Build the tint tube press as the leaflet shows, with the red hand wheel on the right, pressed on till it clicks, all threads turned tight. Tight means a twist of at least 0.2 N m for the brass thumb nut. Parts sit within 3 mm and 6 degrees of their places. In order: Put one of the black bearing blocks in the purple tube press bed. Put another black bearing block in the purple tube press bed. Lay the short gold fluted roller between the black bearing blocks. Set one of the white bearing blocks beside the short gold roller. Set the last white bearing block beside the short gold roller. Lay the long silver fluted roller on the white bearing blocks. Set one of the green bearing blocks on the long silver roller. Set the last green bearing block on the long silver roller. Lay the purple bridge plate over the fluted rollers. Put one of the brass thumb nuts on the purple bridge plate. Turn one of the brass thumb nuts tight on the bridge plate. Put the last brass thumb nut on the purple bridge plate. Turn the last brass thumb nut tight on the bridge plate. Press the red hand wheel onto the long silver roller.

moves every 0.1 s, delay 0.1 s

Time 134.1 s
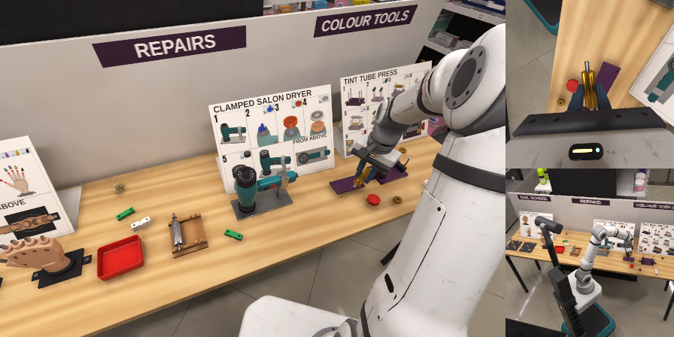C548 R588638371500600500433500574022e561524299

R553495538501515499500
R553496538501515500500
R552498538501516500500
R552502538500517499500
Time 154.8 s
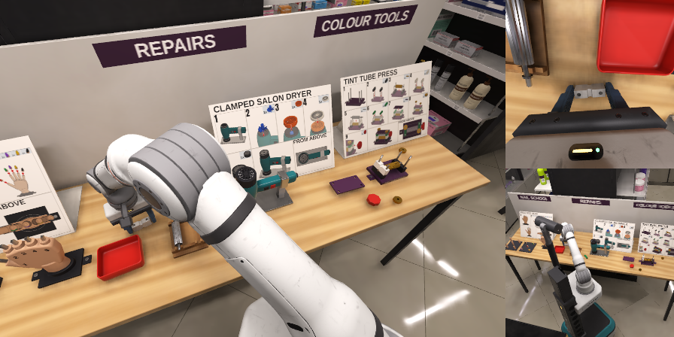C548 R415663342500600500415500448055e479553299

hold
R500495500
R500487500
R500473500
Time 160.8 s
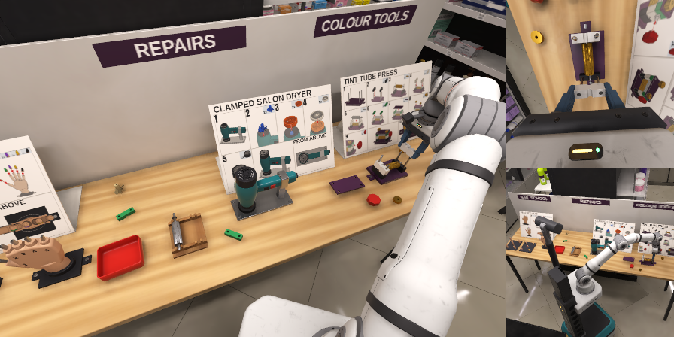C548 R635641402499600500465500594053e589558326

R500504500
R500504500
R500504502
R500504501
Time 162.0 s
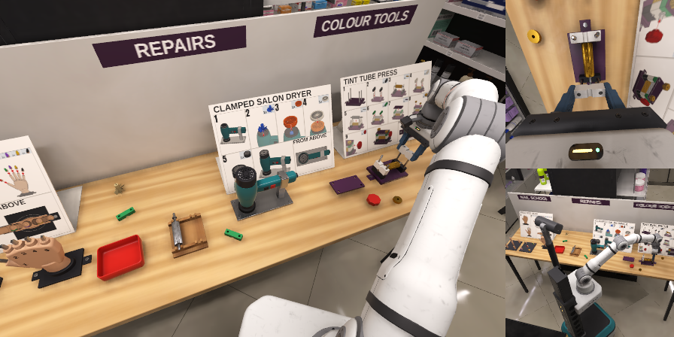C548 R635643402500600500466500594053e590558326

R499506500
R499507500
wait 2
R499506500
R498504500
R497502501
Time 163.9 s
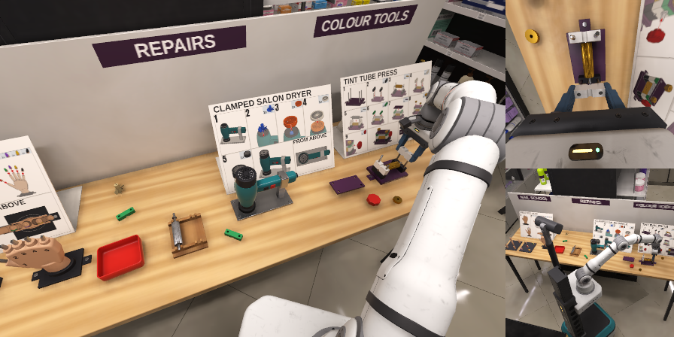C548 R635645402500600500466500594053e590559326

hold
R499504500
R499509500
R499516500
R499521500
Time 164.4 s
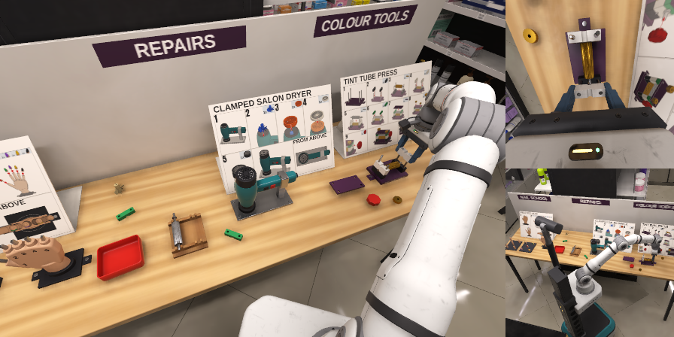C548 R635647402500600501466499594053e590559327

R499519500
R499513500
R499506500
R499503500500500500500
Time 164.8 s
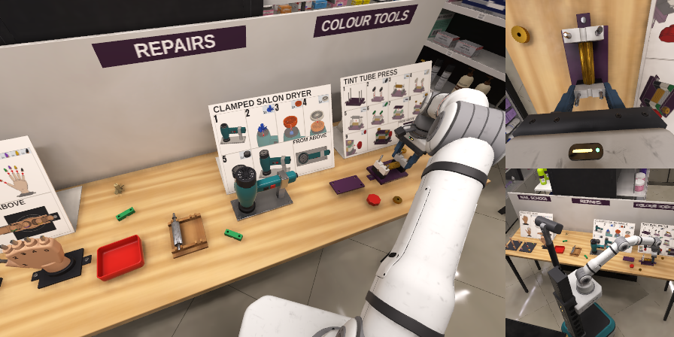C548 R635654402500600500466500594053e591562328

hold
hold
R499500500500500500513
hold
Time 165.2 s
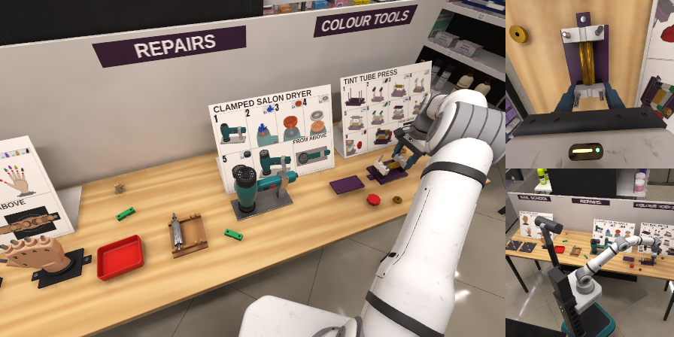C548 R635654403500600500466500594053e591562328

R500500500
hold
R501495499
R500487500
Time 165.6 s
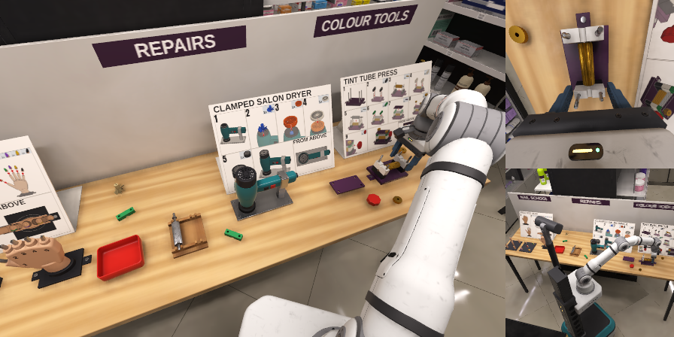C548 R635654402500600500466500594066e591562328

R496473498500499500500
R490460495500498500500
R476461488500495500473
R459478479500490500500
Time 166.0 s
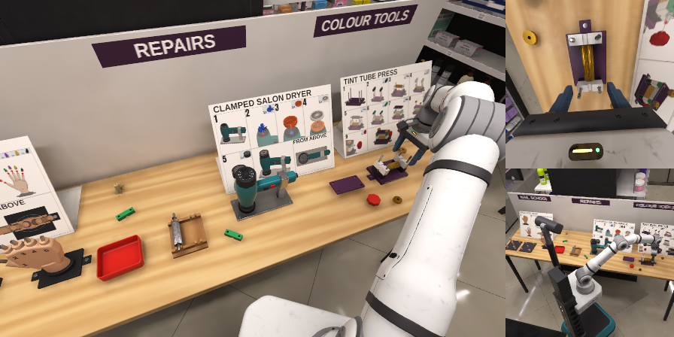C548 R634645401500600500464500593066e589557325

R446494473500486500500
R442500470500485500500
R441500469500486500500
R442500470500486501500
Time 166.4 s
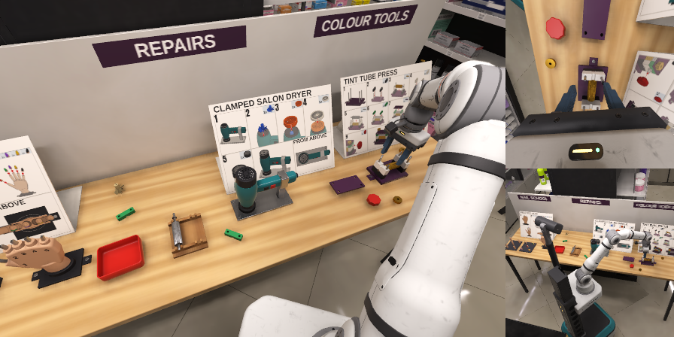C548 R614639392501600501449500586047e577540316

R442499470499486501500
R442500470499486501500
R441500471499486500500
R441500471500486500500
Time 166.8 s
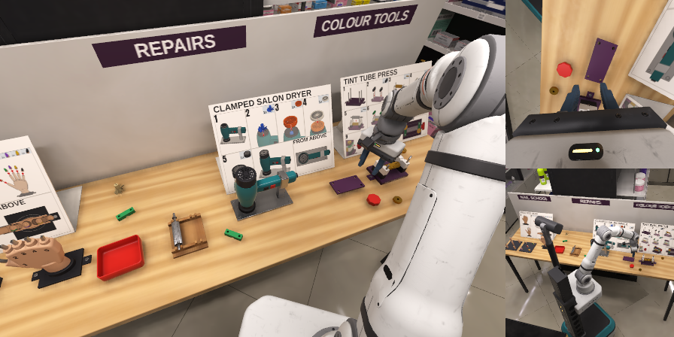C548 R590640379500600501433500574039e564529306

R441500472500486500500
R441500473499486501500
R441500474499486501500
R440500476500486501500
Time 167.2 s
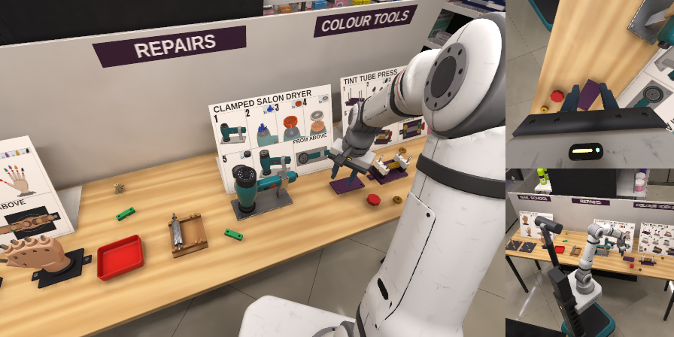C548 R566640367501600501419500559039e553522297

R439500476500485500500
R438500478499485500500
R438501479499486501500
R438501480500486501500
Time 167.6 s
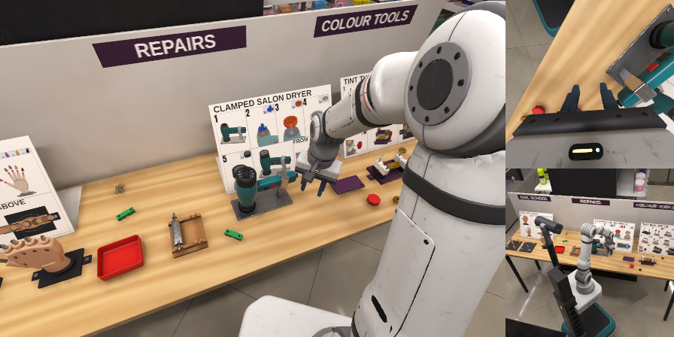C548 R541640357501600501409501541039e544518289

R438500481500485501500
R437500483500485501500
R436501485499485501500
R436501486499485501500
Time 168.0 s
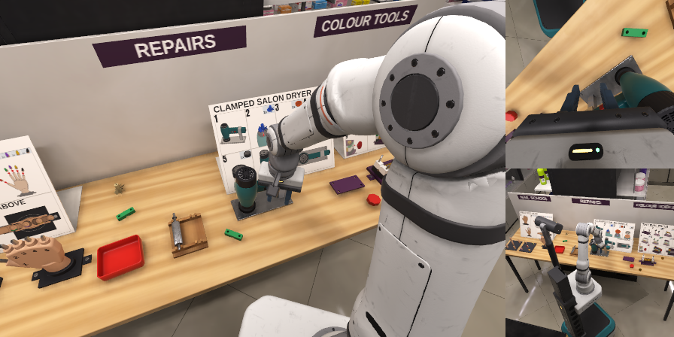C548 R515640349501600501402500521039e536517285

R435500487500485501500
R435500487500486501500
R435501488500486500500
R434501489499486500500
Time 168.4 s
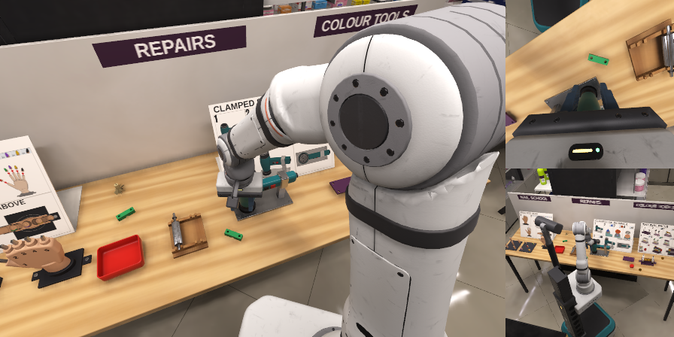C548 R489641343500600501400500500039e526519285

R434500489499486501500
R435500488500485501500
R437504489500486501500
R440510490500487501500
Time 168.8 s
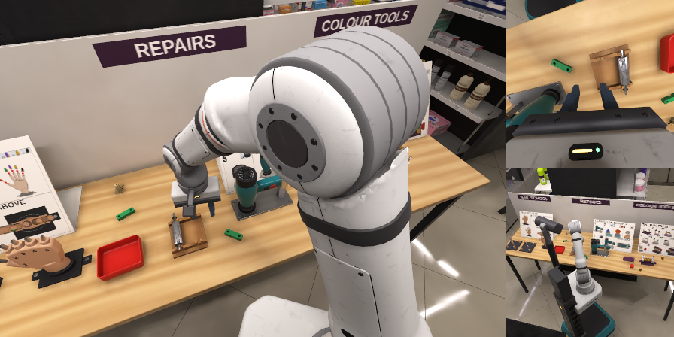C548 R463641337501600500402501480039e513523287

R454516493500490501500
R475519496
R491516500
hold
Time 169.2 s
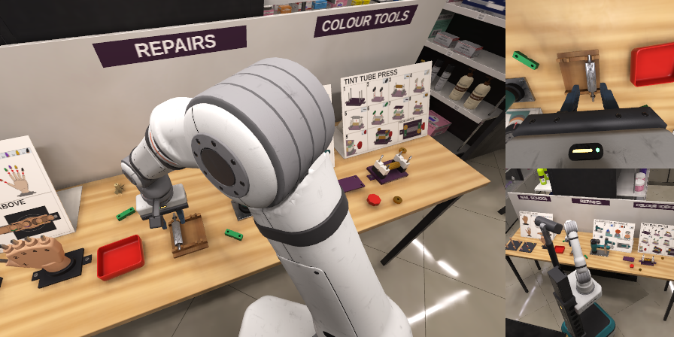C548 R445646334501600501406501466039e502529289

R499502501
R500500500500499500500
R500500500
hold
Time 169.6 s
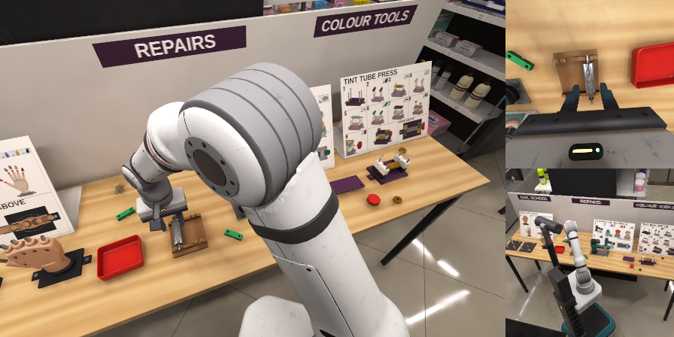C548 R444648334500600501406500466039e500530290

hold
R501505498
R501511497499500500500
R501518496
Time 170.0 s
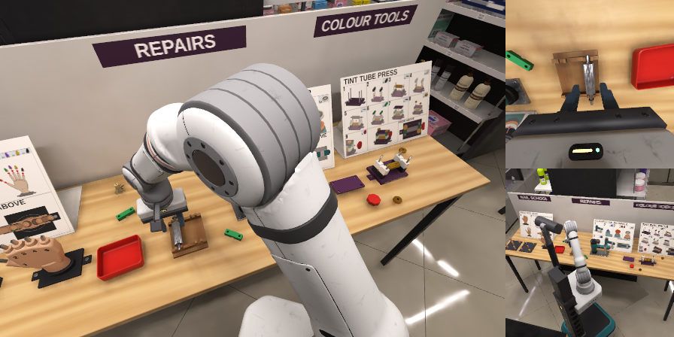C548 R444650333500600500406500466039e500531290

R501522497
R501520498
R501515499
R500508500
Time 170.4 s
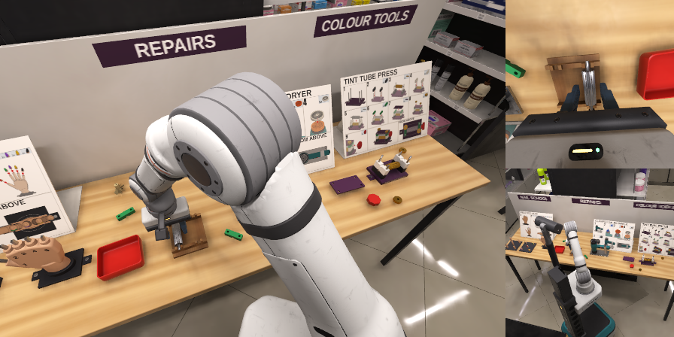C548 R445658332500600500406500466039e497534292

hold
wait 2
R500499500500500500472
hold
hold
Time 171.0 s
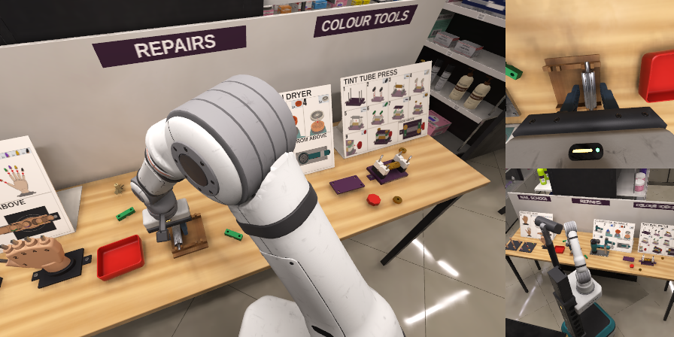C548 R445659332500600500406500466039e496534293

hold
hold
hold
R500496500
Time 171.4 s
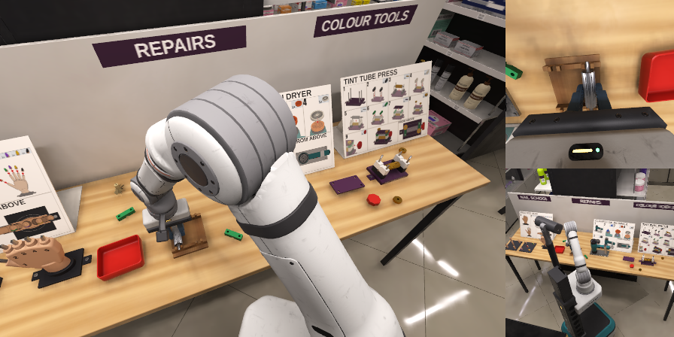C548 R445659333500600500406500466022e496534293

R500488500
R508480500500502500500
R523474500500506500500
R541476501500509500500
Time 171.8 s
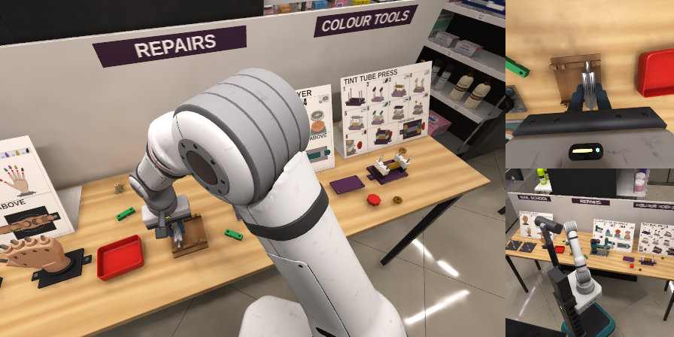C548 R447654332500600500405500467022e498532291

R554484502500512500500
R561492502500514499500
R562495502500514499500
R563495501500514499500
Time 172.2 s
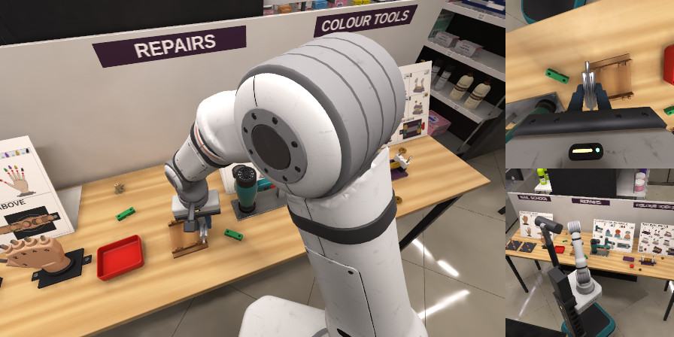C548 R469648333500600500401500485022e512524287

R563494501500514500500
R563494502500515500500
R563495504500515499500
R563495506500515499500
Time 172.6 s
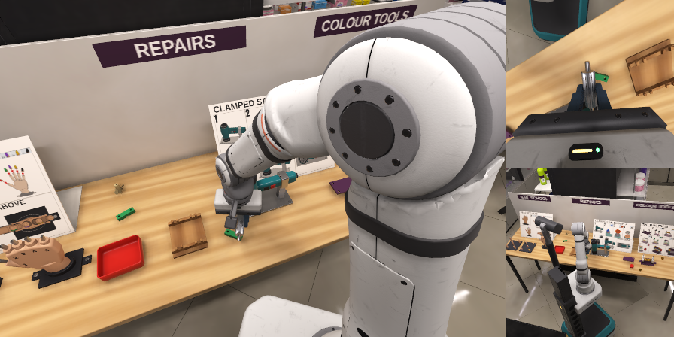C548 R495646334499600499400499505022e526518283

R563494510500515499500
R562494512500515499500
R562495514500515499500
R561495517500515499500
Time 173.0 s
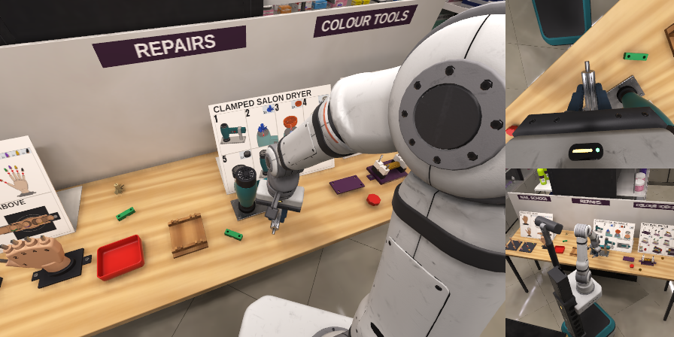C548 R520644338499600499404499526022e537516280

R561495519500515499500
R559495522500515499500
R559496525500515499500
R558496528500514499500
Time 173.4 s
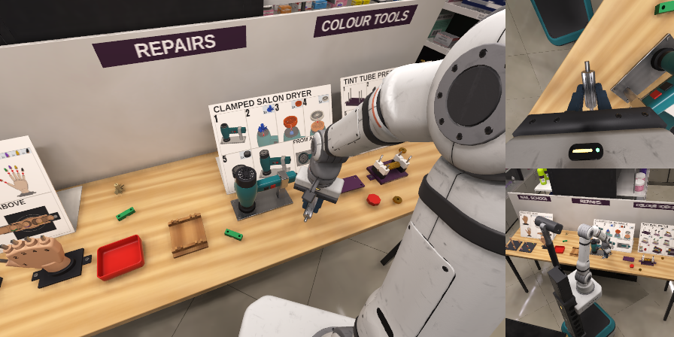C548 R544642346499600499411499546022e545516282

R557495529500514499500
R556495531500514499500
R555496533500514499500
R554496535500513499500
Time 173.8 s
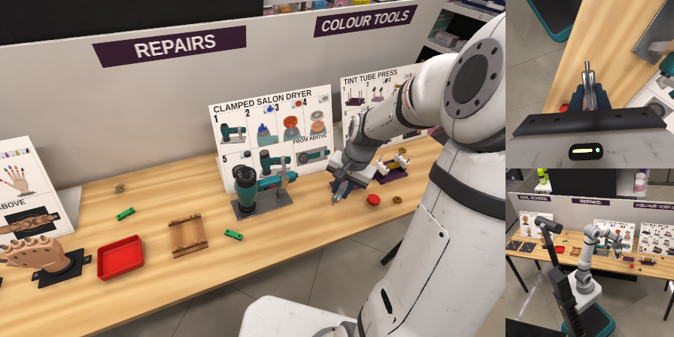C548 R567640358499600499422499563022e553519290

R553496536500513499500
R553496536501514499500
R553496537501514499500
R553496537500514499500
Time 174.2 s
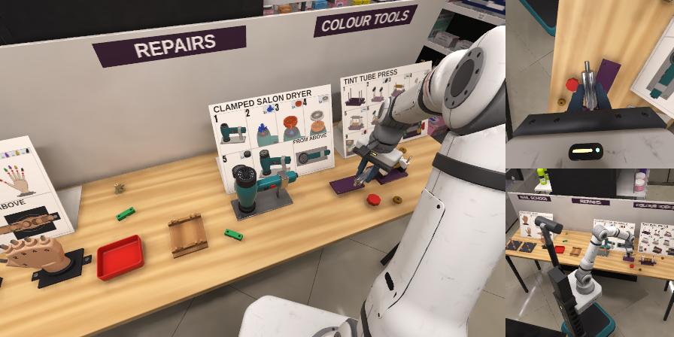C548 R589638372499600500436500577022e562525300

R552496537500514499500
R552497537500514499500
R552497536501514499500
R548505533501513499500
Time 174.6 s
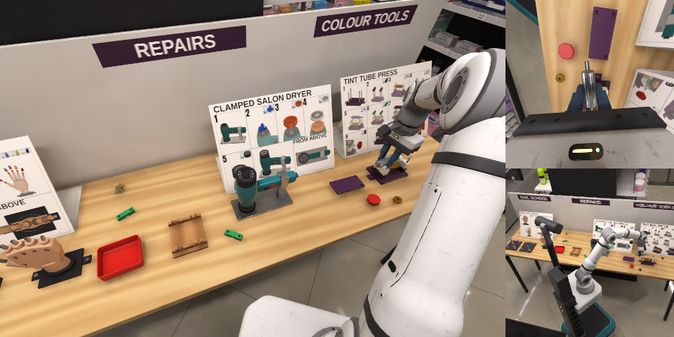C548 R610636387499600499453501588022e573535312

R540518528501511500500
R527527520500508500500
R514526510
R503517503
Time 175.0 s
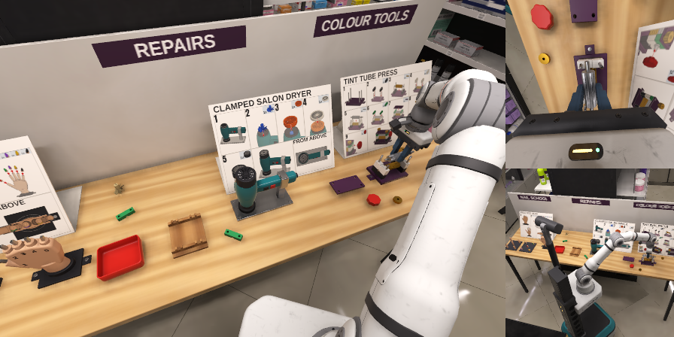C548 R625644397499600499466501594022e583549322

R499507500
hold
hold
hold
hold
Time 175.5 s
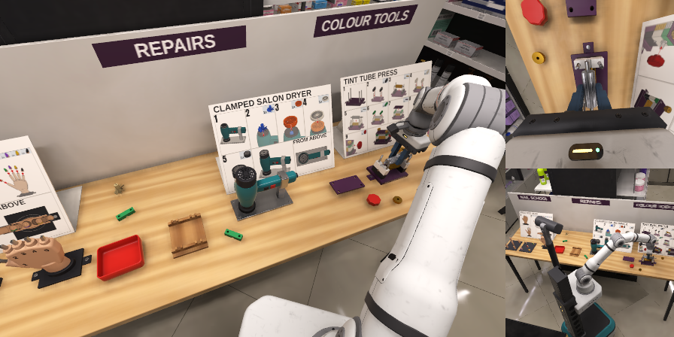C548 R625647398500600500466500594022e585552324

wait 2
R500500500
R501502500
R502503500
R501504500
R500503500
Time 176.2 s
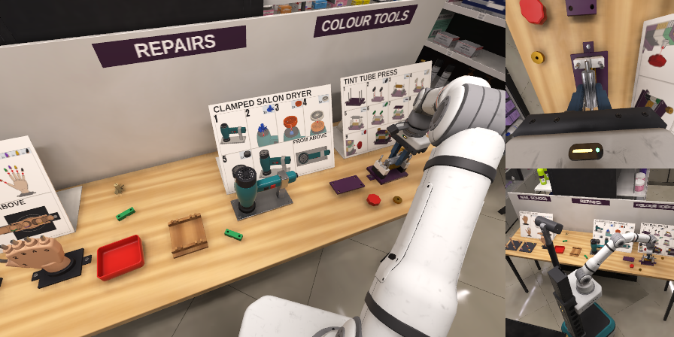C548 R626648398499600500466500594022e585552324

R501502500
R501501500
R499501499
R498502499
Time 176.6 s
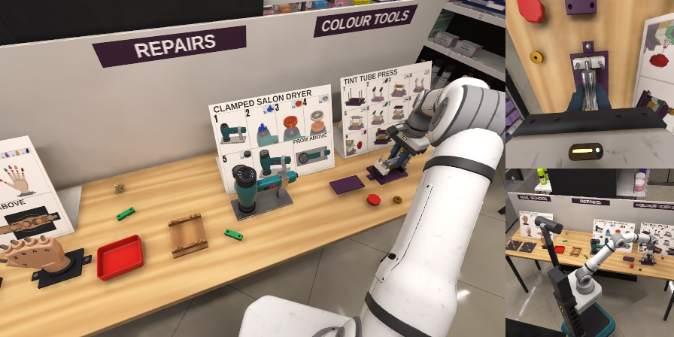C548 R626649398499600499466500594022e585553324

R499503500
R501504500
R501504500
R500504499
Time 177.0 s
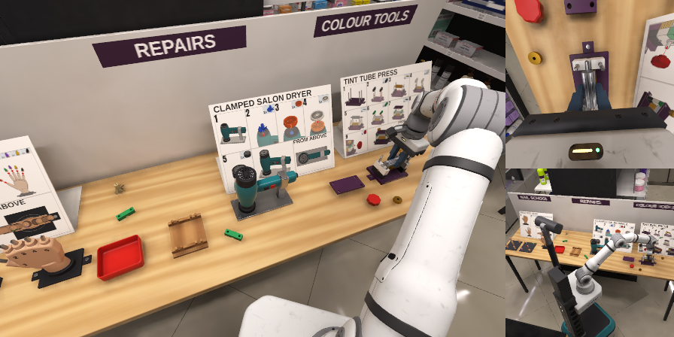C548 R626650398500600500466500594022e585553324

R500504499
hold
hold
hold
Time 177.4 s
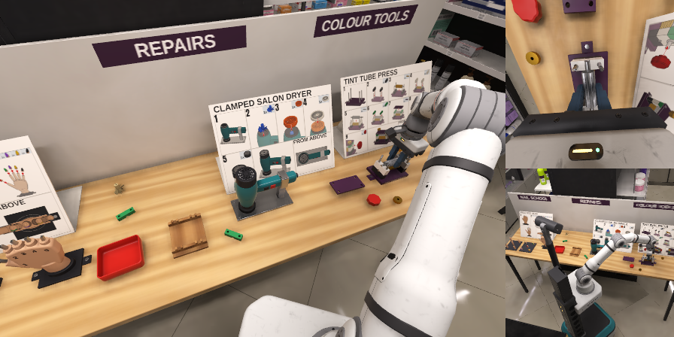C548 R625651398500600500465500594022e585553325

R500499500500500500500
hold
hold
hold
R500500499500500500512
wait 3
R500499500
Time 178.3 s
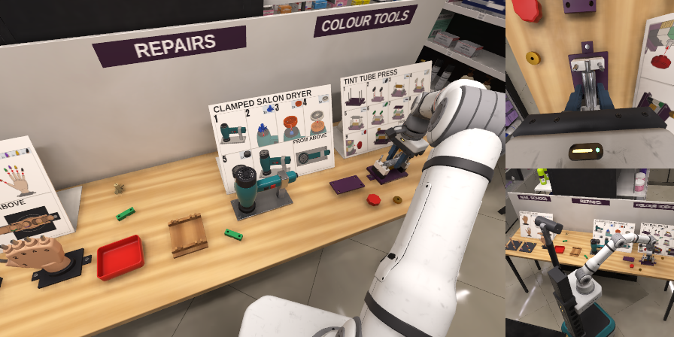C548 R625651398500600500465500594033e585553325

R500494499
R500487498
R495477494
R488468488500498500536
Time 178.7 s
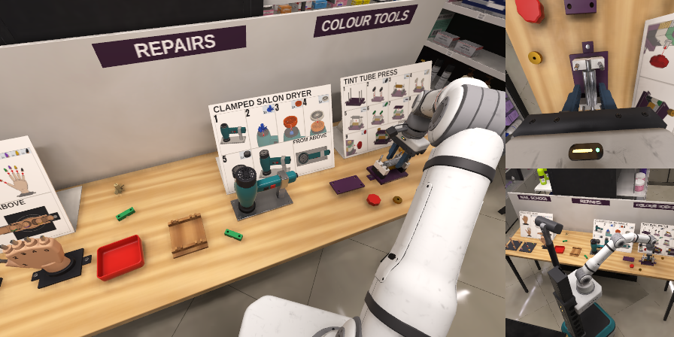C548 R625649398500600500465500594034e585552324

R474473478500495500500
R461488467500492500500
R454500461499491500500
R452502460499491500500
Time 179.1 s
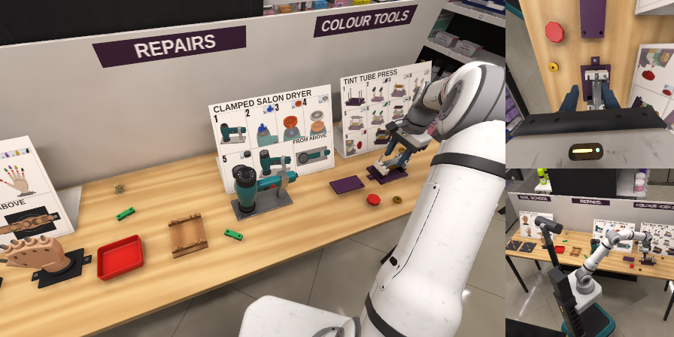C548 R616640390500600500460500591047e578540316

R452501460500491500500
R452501460500491500500
R452502460499491501500
R452502460499491501500
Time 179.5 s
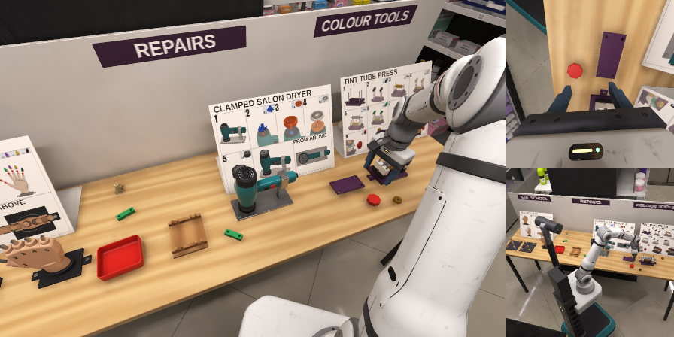C548 R596640373501600501448500585070e567528303

R451502461500491501500
R450502462500492500500
R449502465499492500500
R448502467499491501500
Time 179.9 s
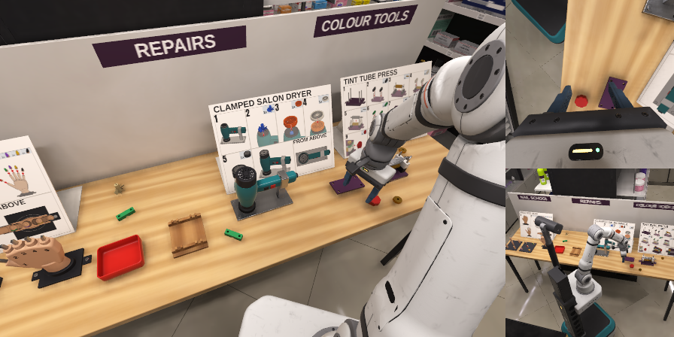C548 R576642357500600500438500578070e557520292

R446502470500491501500
R445503472500491501500
R443503475500490500500
R442503479499490500500
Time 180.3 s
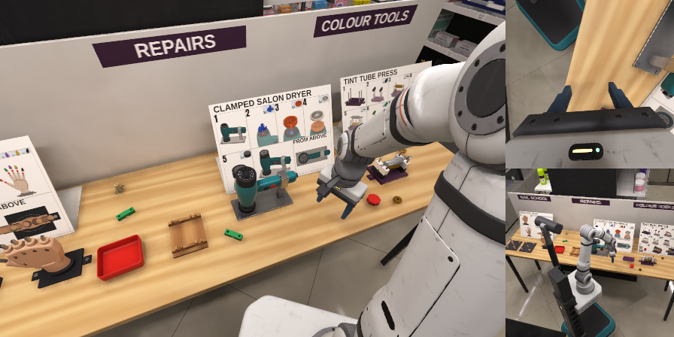C548 R554643344500600500428500570070e548516281

R440503483499490501500
R439503487500489501500
R438503491500489501500
R438503495500490501500
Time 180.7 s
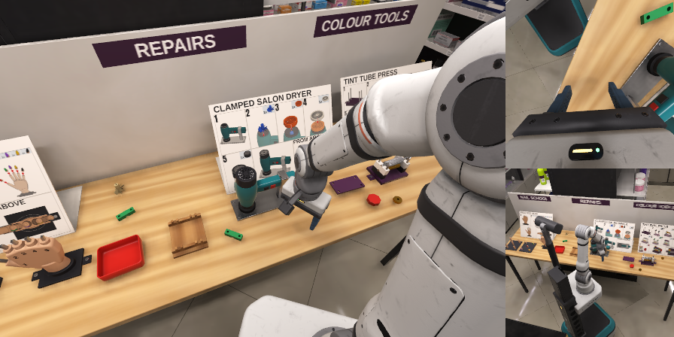C548 R530644336501600500419501558070e541515277

R437504498499490501500
R437504500499490501500
R438504500500491501500
R441505500500492501500
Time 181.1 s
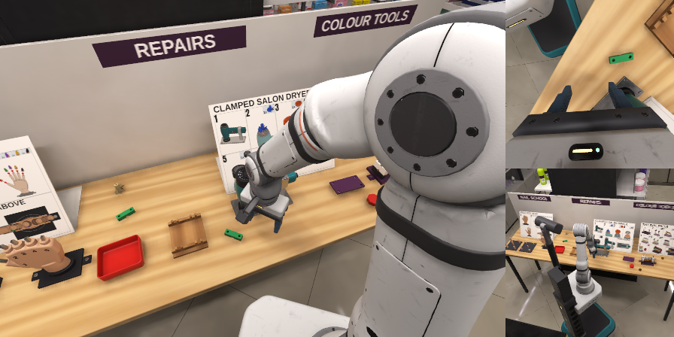C548 R505646334501600500411501546070e532517281

R456509499500494501500
R475513500
R490511501500499501500
hold
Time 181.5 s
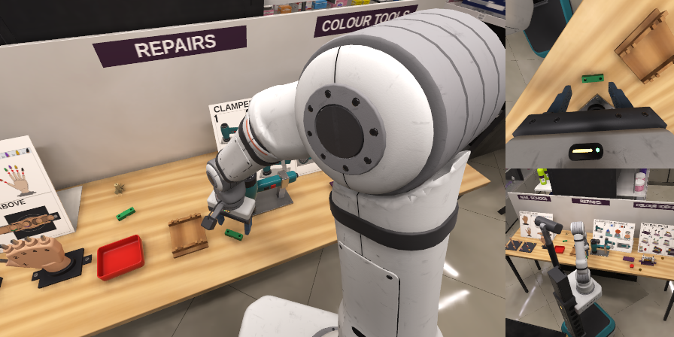C548 R487649333501600500408501538070e523520285

hold
hold
hold
hold
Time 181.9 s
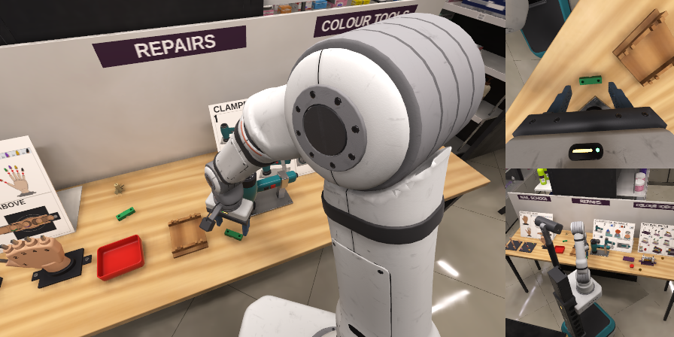C548 R486651333500600500407500538070e521521286

hold
R500500501
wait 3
R500507501
R500514501500499500500
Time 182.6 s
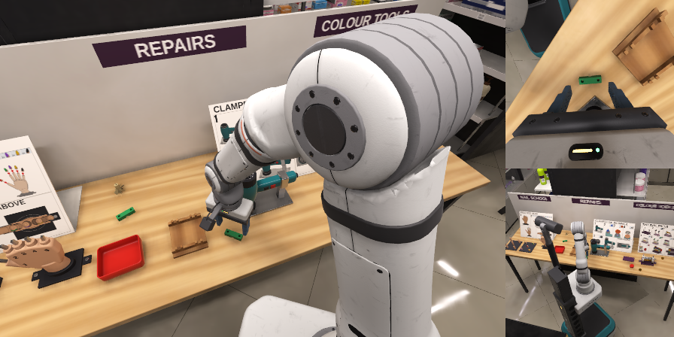C548 R486651334500600500407500538070e521521287

R500522501
R500524501
R500523500
R500517500
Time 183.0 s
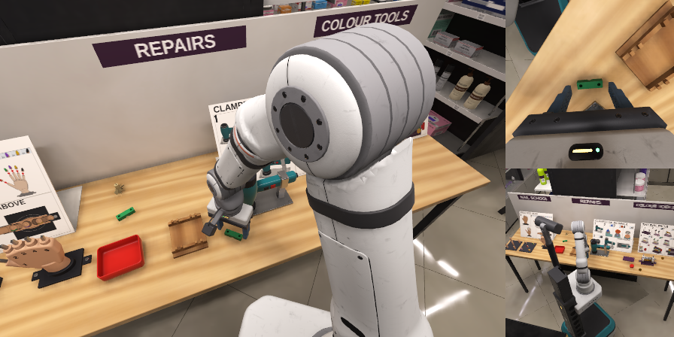C548 R486658334500600500407500537070e518524292

R500509500
R500503500
hold
hold
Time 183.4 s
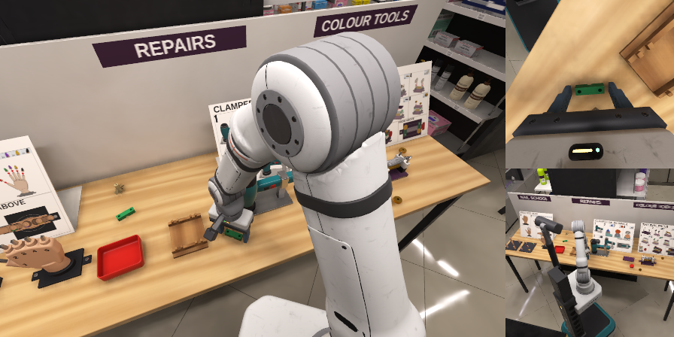C548 R486663334500600500407500537070e515526295

R500500500500500500472
hold
hold
hold
hold
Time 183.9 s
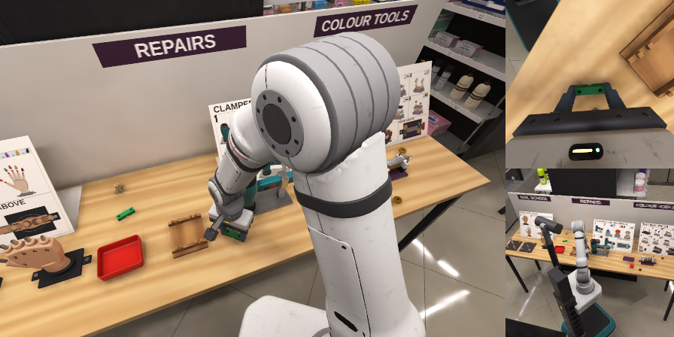C548 R486663334500600500407500537053e515526295

hold
R500495500
R500487500
R500473500
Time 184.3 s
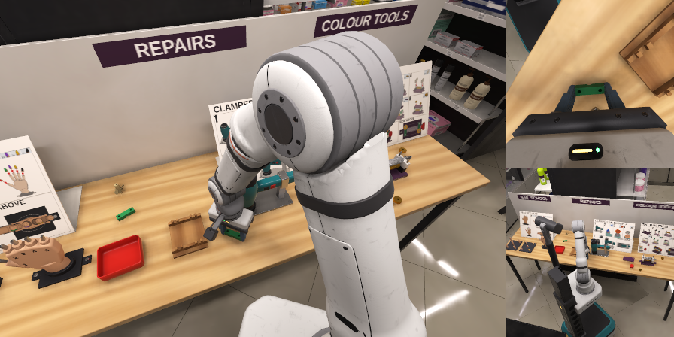C548 R486662334500600500407500537053e516526295

R501458500
R511452505500502500500
R528459513500505500500
R543473521499508500500
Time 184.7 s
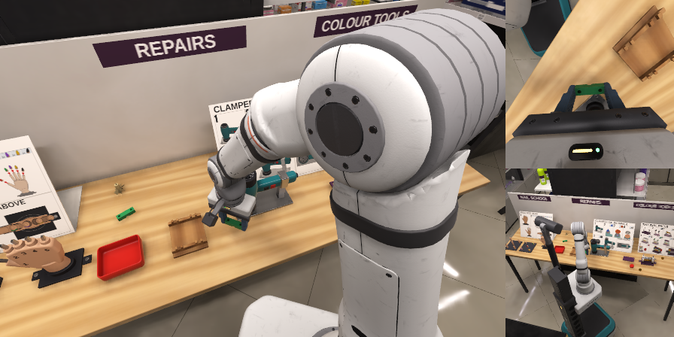C548 R489646336500600500408500539053e523520285

R552487525499510499500
R556495526500510499500
R558498527501510499500
R558499527501511499500
